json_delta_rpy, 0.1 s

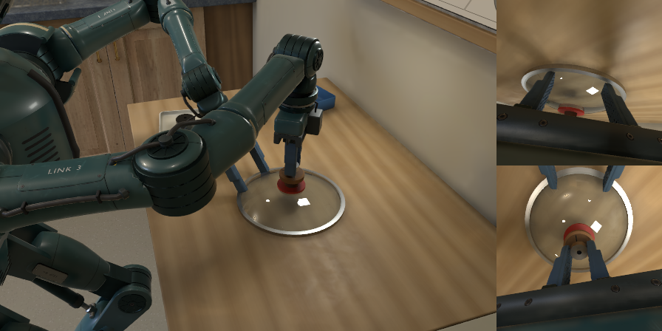R 550 -33 85, 0 0 -100, 42 91 1, 24. L 481 23 24, 42 -36 -83, 65 76 0, 70. Base. Camera 394 -703 551, 9 82 -56, 99 -11 -1

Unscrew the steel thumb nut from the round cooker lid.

{"right": {"rotation": {"roll": 0.0, "pitch": 0.0, "yaw": 11.8}, "grip": 0.13}}
